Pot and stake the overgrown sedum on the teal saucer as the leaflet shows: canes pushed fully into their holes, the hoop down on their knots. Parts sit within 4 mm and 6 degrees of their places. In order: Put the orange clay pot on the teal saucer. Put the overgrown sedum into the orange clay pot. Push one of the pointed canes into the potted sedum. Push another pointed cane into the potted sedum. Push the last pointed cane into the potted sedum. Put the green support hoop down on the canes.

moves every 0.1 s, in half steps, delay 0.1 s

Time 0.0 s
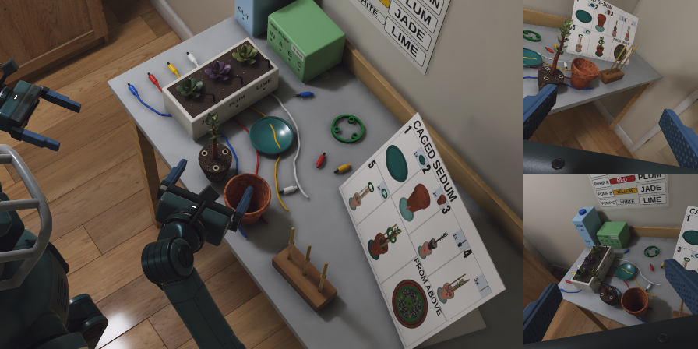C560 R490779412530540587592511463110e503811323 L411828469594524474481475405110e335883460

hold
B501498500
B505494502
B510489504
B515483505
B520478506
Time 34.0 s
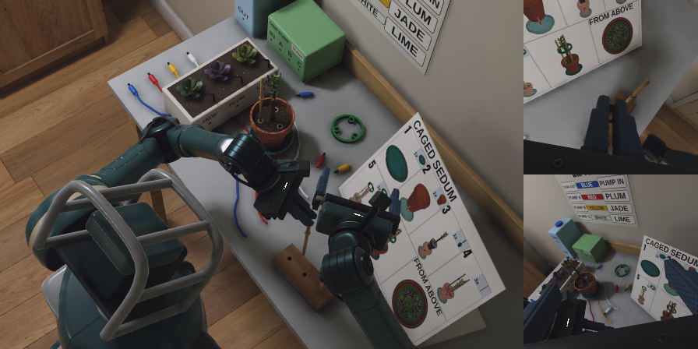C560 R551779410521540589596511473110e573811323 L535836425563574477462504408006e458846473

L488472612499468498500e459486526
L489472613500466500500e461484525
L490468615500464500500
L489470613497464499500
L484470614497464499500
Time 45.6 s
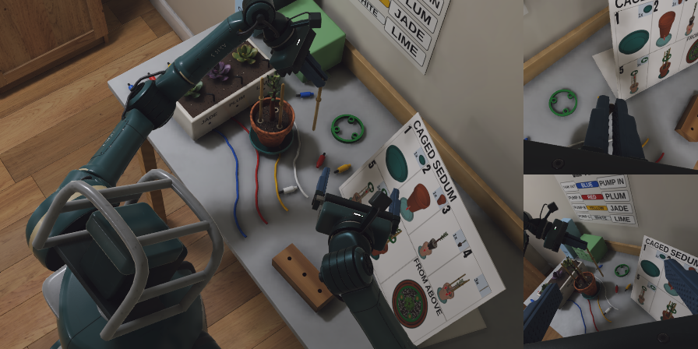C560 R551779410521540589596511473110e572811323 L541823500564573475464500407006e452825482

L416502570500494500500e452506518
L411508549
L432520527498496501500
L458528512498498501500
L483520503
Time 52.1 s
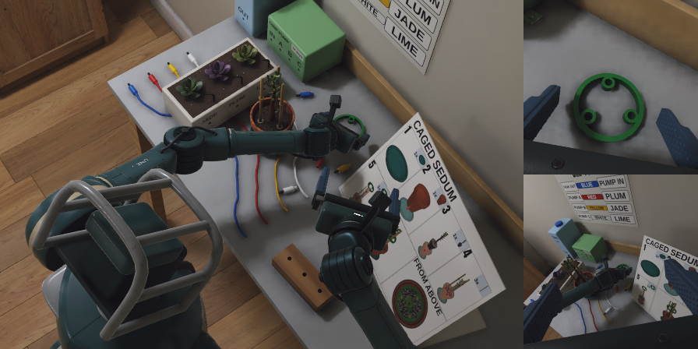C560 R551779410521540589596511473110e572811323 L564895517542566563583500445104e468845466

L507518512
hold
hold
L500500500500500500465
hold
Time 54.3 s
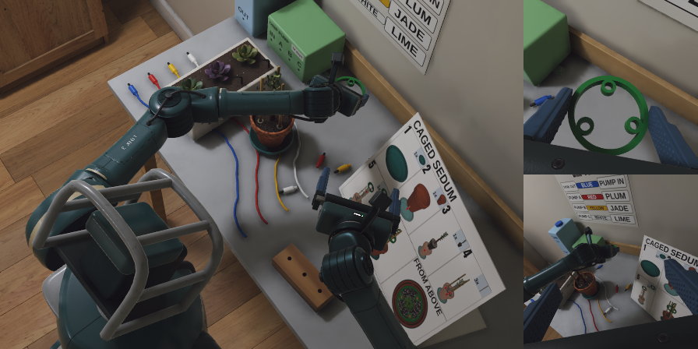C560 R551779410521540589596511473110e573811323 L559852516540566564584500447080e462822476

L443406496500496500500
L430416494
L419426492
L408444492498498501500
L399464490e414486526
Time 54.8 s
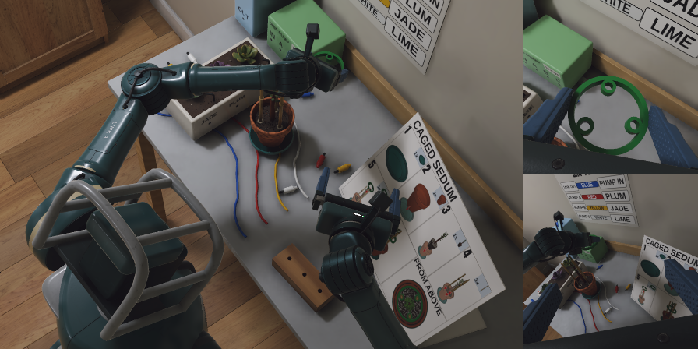C560 R551779410521540589596511473110e573811323 L543829514540565565585500448080e449813483

L394490489e403496523
L400514488500498500500
L433532491
L466540495498498501500
L490532499
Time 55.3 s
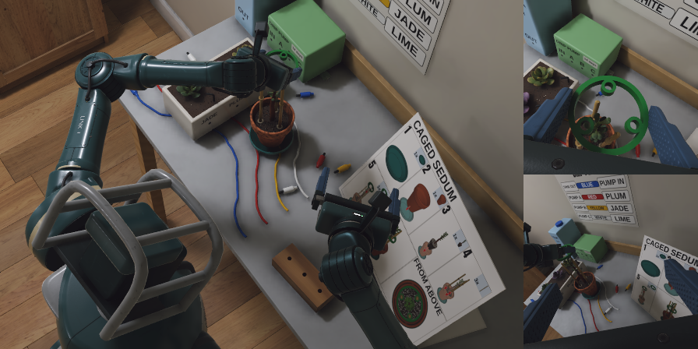C560 R550779410521540589596511473110e572811323 L519827511539565565586499449080e426813488

hold
hold
hold
L500504500
L501508502
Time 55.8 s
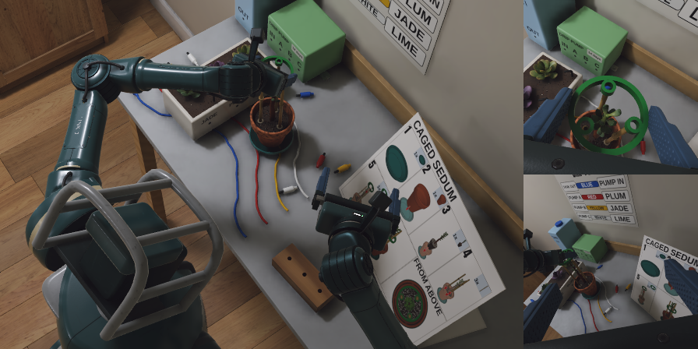C560 R551779410521540589596511473110e572811323 L517831511538566565586500449080e425815488

L501510502
L501510502
L500512500
L500512500
L500512500
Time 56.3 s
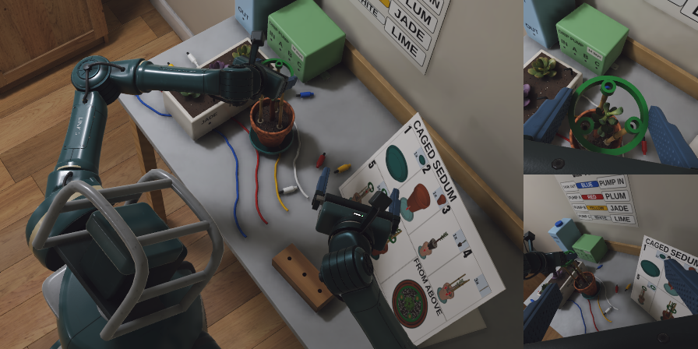C560 R551779410521540589596511473110e572811323 L517834511538566565586500449080e425816489

L500510500
L500506500
hold
hold
L500522500
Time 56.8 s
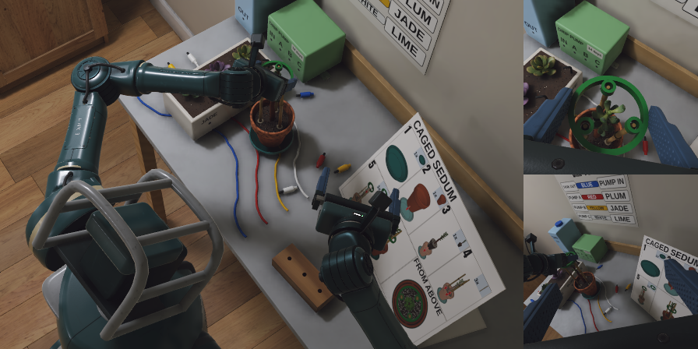C560 R551779410521540589596511473110e572811323 L518835511538566565586500449080e424817489

L500546500
L498558501
L498556501
L500550500
L500540500
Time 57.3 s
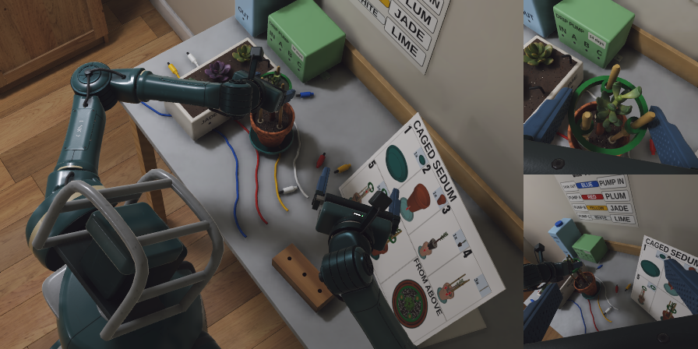C560 R551779410521540589596511473110e572811323 L517847512538566565586500449080e423821489

L500528500
L500518500
L500508500
hold
hold
L500504500501500502514
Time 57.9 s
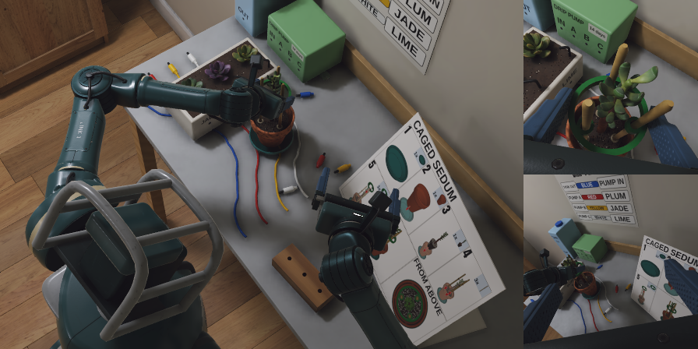C560 R551779410521540589596511473110e572811323 L517852512538566565586500449080e423824488

hold
hold
hold
hold
hold
L490484485499500498512
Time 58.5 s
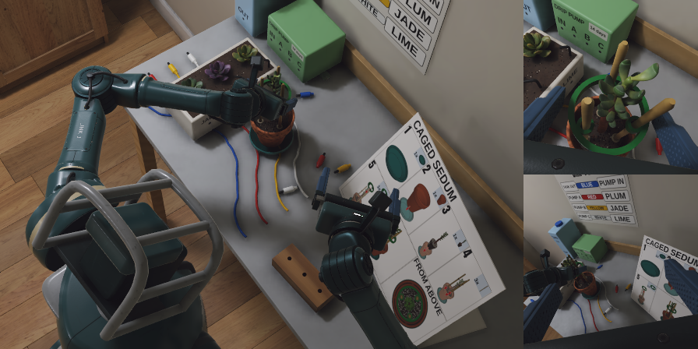C560 R551779410521540589596511473110e572811323 L517853512538566565586501449094e423824488

L481466470e491478501
L476450458
L474444455
L471434450
L465430444
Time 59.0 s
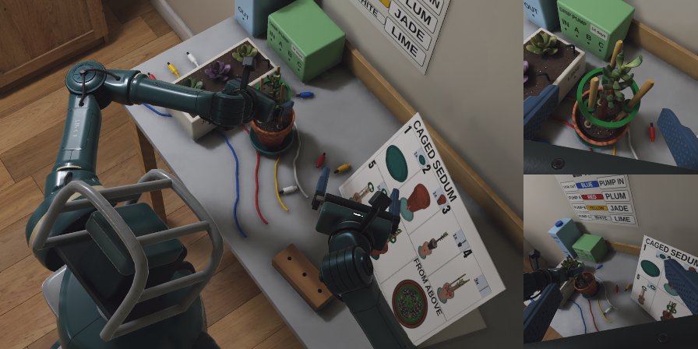C560 R551779410521540589596511473110e572811323 L513844504539565565586500449106e420820489

L463430441501498502500
L465438441
L473452453
L479466466
L489482483
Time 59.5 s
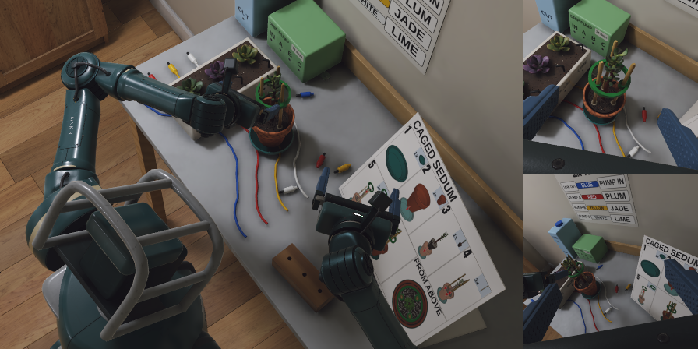C560 R551779410521540589596511473110e572811323 L504827489538565566586500450106e420813488

L497494492
hold
hold
hold
hold
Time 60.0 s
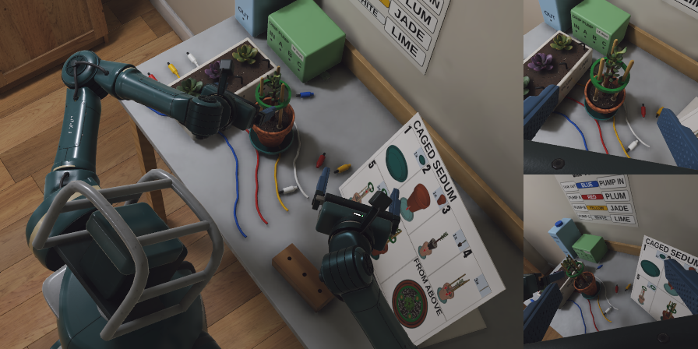C560 R551779410521540589596511473110e572811323 L503825487538565566587500450106e421812488

hold
hold
hold
hold
hold
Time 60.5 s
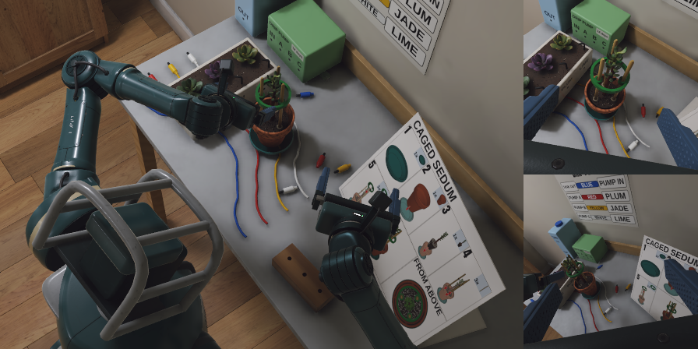C560 R551779410521540589596511473110e572811323 L503825487538565566587500450106e421812488

done
